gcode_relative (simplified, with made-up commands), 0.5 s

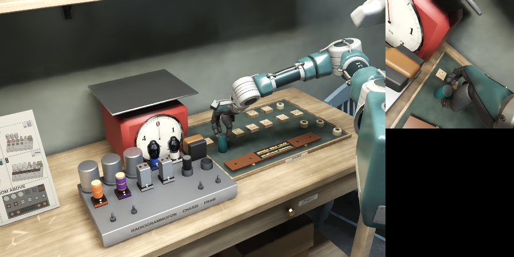R 492 -432 84, 0 0 -100, 72 -70 0, 45, tips 15 17 125, 24 77 125, 7 77 126, -10 40 66, -21 39 60. Base. Camera 233 736 779, 26 -83 -49, -96 -28 -3

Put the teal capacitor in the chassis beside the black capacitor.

G91 G1 X-0.3 Y0.8 Z-9.4 A0.0 B0.0 C0.0 S25.5
M100 (thumb) 0.2 6.2 0.0
M100 (index) 0.0 -7.3 0.0
M100 (middle) 0.0 -8.7 0.0
